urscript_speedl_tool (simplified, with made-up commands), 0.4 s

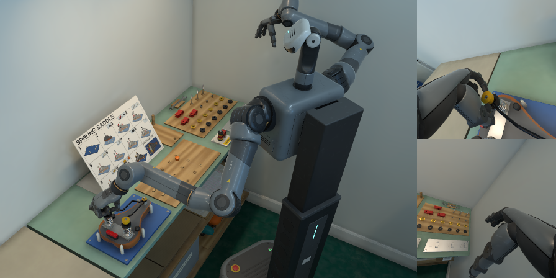R 300 787 1777, 0 100 0, -54 0 84, 96, tips 17 -13 122, 29 106 123, 6 107 125, -18 107 121. L -345 1154 1006, 0 100 2, 95 -1 32, 14, tips 17 -25 108, 26 -67 109, 6 -43 75, -13 -40 66. Base. Camera 1287, 2 62 79, 100 -3 0

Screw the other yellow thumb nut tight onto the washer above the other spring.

right: speedl(in_tool([0.000, 0.000, 0.000, 0.00, 0.00, 0.00]), a=5)
right: rq_move(0)
right: set_thumb([0.000, 0.000, 0.000])
right: set_index([0.000, 0.000, 0.000])
right: set_middle([0.000, 0.000, 0.000])
right: set_ring([0.000, 0.000, 0.000])
left: speedl(in_tool([0.001, -0.002, 0.001, 0.00, 0.00, 0.37]), a=5)
left: rq_move(231)
left: set_thumb([0.000, 0.002, -0.004])
left: set_index([-0.002, 0.011, -0.007])
left: set_middle([0.000, 0.000, -0.005])
left: set_ring([0.000, 0.000, -0.005])
set_base([0.000, 0.000, 0.000])
